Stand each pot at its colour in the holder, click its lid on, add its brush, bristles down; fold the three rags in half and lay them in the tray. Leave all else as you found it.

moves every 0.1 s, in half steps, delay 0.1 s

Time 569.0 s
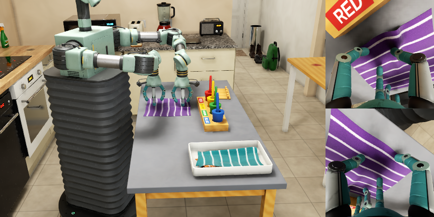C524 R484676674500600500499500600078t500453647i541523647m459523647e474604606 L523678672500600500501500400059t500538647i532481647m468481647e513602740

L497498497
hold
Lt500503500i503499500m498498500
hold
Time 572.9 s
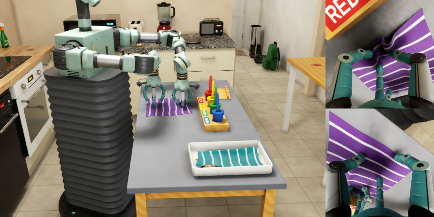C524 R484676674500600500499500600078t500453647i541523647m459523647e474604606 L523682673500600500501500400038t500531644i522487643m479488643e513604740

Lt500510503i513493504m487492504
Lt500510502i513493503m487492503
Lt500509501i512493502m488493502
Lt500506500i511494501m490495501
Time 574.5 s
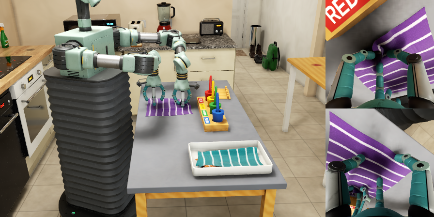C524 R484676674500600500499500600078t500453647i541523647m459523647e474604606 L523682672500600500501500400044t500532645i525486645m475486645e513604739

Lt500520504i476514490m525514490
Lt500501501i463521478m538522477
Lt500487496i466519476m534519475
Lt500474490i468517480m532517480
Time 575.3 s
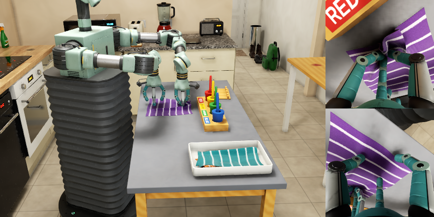C524 R484676674500600500499500600078t500453647i541523647m459523647e474604606 L523682672500600500501500400015t500528643i505507644m496509643e513604739

L497498497t500507503i524482502m478477503
Lt500507503i527480502m473476503
Li520481502m471479502
Lt500504501i513485501m478484500
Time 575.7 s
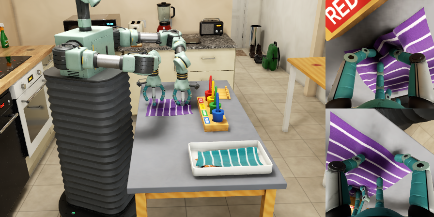C524 R484676674500600500499500600078t500453647i541523647m459523647e474604606 L523682672500600500501500400046t500534646i527489646m474485646e513604739

Lt500504501i508488501m485489500
Li507491501m491493500
Lt500498500i498500500m501501500
Lt500486496i482511495m520513496
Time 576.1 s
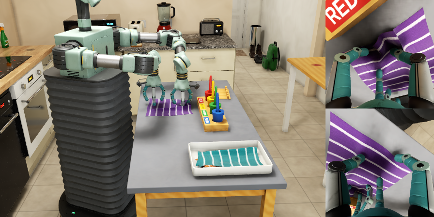C524 R484676674500600500499500600078t500453647i541523647m459523647e474604606 L523682672500600500501500400064t500536646i532481646m460475646e513604739

Lt500475490i469519486m535522488
Lt500471487i465521479m538523482
Lt500514505i515492506m491495505
Lt500524509
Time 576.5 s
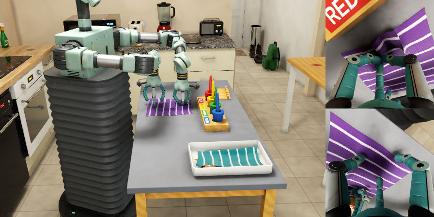C524 R484676674500600500499500600078t500453647i541523647m459523647e474604606 L523682672500600500501500400005t500514639i506497636m491495637e513604739

Lt500524508i527484511m477486510
Lt500512502i512493502m490494502
Li507496501m494497501
L499498499t500505499i505497501m496498501
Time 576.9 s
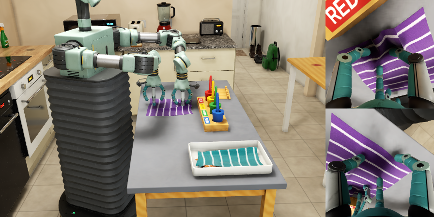C524 R484676674500600500499500600078t500453647i541523647m459523647e474604606 L523682672500600500501500400053t500535647i530483646m470483646e513604739

Lt500505499
Lt500501500m496498501
Lt500499501
Lt500498501
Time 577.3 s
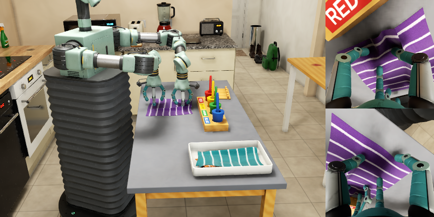C524 R484676674500600500499500600078t500453647i541523647m459523647e474604606 L523682672500600500501500400058t500538647i531482647m469482647e513604739

Lt500498500
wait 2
L499496501t500501500i504498500m496499500
L501492501
L508492503i504498500
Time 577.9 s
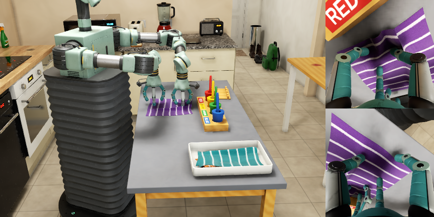C524 R484676674500600500499500600078t500453647i541523647m459523647e474604606 L523682672500600500501500400059t500537646i533481647m467481647e513604739

L514492504i501500500m501500500
L518496505i498501500
L517498504
L513502502i498501500m502500500
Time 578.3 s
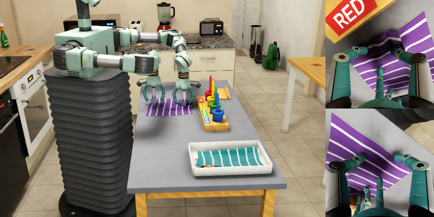C524 R484676674500600500499500600078t500453647i541523647m459523647e474604606 L526681673500600500501500400061t500537646i534480647m466481647e513603740

L504504499
L499504499
hold
hold
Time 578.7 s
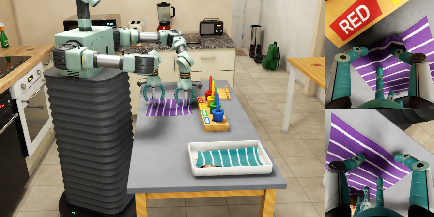C524 R484676674500600500499500600078t500453647i541523647m459523647e474604606 L527682673500600500501500400060t500537646i533481647m467481647e513604739

Lt500493499i491505498m509506498
Lt500498500i498502500m502502500
Lt500492498i489507497m511507497
Lt500502501i501500501m498499501
Lt500498500i497502500m503501500
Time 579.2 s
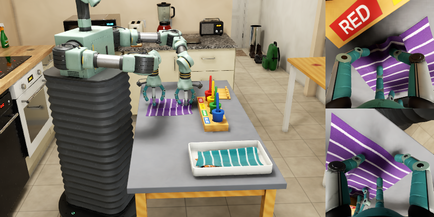C524 R484676674500600500499500600078t500453647i541523647m459523647e474604606 L527682673500600500501500400045t500531645i527484645m474485645e513604739

Lt500493499i492505498m509505498
Lt500485495i483510493m518510493
Lt500483494i480512491m520512491
Lt500488496i487508494m513508494
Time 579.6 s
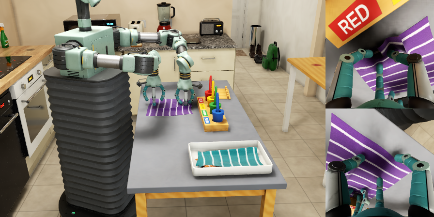C524 R484676674500600500499500600078t500453647i541523647m459523647e474604606 L527682673500600500501500400021t500521643i516491642m485491642e513604739

Lt500497501i498501501m502501501
Lt500502502i503498503m497498503
Lt500507503i508495505m491495505
Lt500511504i512493506m487493506
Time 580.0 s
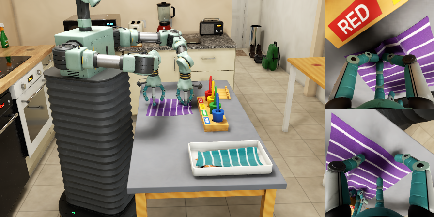C524 R484676674500600500499500600078t500453647i541523647m459523647e474604606 L527682673500600500501500400009t500515642i510494641m491494641e513604739

Lt500511504i512493505m487493505
Lm491495503
Lt500505502i506497502
Lt500504501i505497502m496497501
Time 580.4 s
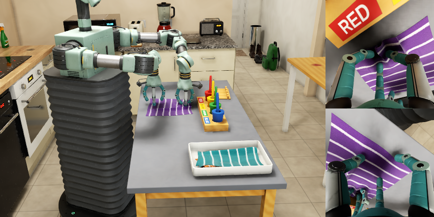C524 R484676674500600500499500600078t500453647i541523647m459523647e474604606 L527682673500600500501500400034t500525646i521488646m478488646e513604739

Lt500504501
Lt500497499i498501499m503501499
Lt500489497i489506496m512507496
Lt500482493i480511490m521512490
Lt500482492i478512488m522513488
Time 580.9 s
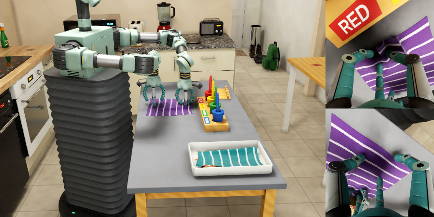C524 R484676674500600500499500600078t500453647i541523647m459523647e474604606 L527682673500600500501500400022t500520645i516490644m484490644e513604739

Lt500509503i510495504m490495504
Lt500516506i517491508m483490508
Lt500515506i517491508m482490508
Lt500506502i507496503m493496503
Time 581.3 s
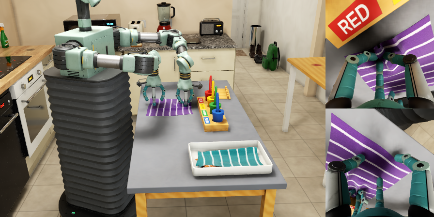C524 R484676674500600500499500600078t500453647i541523647m459523647e474604606 L527682673500600500501500400027t500522645i518490645m481489645e513604739

Lt500504501
Li503498501m498499501
L497498500
Li504498501
hold
Lm497499501
hold
L499498499t500496499i496502499m505503498
L499500499t500486495i484509493m517510492
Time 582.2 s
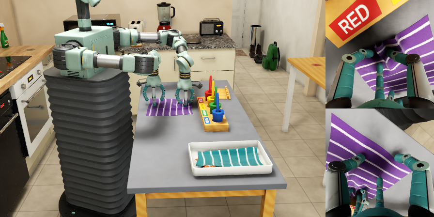C524 R484676674500600500499500600078t500453647i541523647m459523647e474604606 L527682673500600500501500400036t500527647i522487646m478488647e513604739

Lt500477489i472516483m528516483
Lt500472484i467519475m532518475
Lt500484492i481511487m518510487
Lt500487494i485508491m513508492
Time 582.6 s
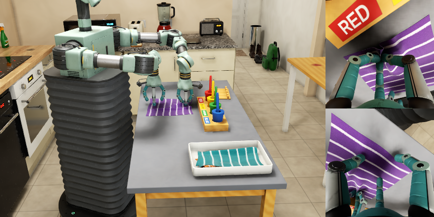C524 R484676674500600500499500600078t500453647i541523647m459523647e474604606 L527682673500600500501500400000t500511640i506497638m496497638e513604739

Lt500489495i486508492m512507493
Lt500491496i489506494m509506495
Lt500494498i493504498m506503499
Lt500496499i496502500m503501501
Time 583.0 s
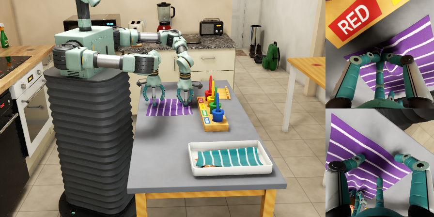C524 R484676674500600500499500600078t500453647i541523647m459523647e474604606 L527682673500600500501500400001t500512644i507497642m495498641e513604739

Lt500497500i498500501m500500502
Lt500498500i499499501m499499502
Lt500499500i500499501m498499502
Lt500500501i501499501m498499502
Lt500501501i501499501m498499502
Lt500498500i498501500m501501500
Lt500489494i486508491m514508491
Lt500479487i475515480m525515479
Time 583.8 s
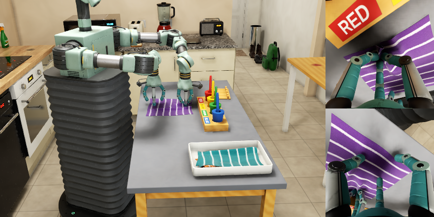C524 R484676674500600500499500600078t500453647i541523647m459523647e474604606 L527682673500600500501500400001t500511645i507496644m494496644e513604739

Lt500473482i470518472m530518471
hold
Lt500474482
Li471518472
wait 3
L497490500
L497484500
L496478498
